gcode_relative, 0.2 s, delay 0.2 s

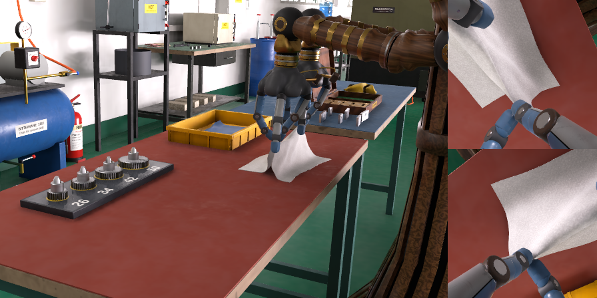R 317 -118 104, 0 0 -100, 98 21 0, 0, tips 0 3 177, 115 0 177, 0 22 175, -115 0 177. L 315 100 104, 1 0 -100, -98 -21 -1, 0, tips 0 -5 176, 115 0 177, 0 -20 175, -116 0 177. Base. Camera -105 1399 424, 39 -88 -26, -91 -42 4

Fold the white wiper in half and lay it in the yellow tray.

T2 G91 G1 X0.0 Y0.0 Z0.0 A0.0 B0.0 C0.0 S6.0
T2 M100 (thumb) 0.0 9.1 4.4
T2 M100 (index) 29.8 0.0 -19.9
T2 M100 (middle) 0.0 -7.8 5.7
T2 M100 (ring) -30.4 0.0 -20.2
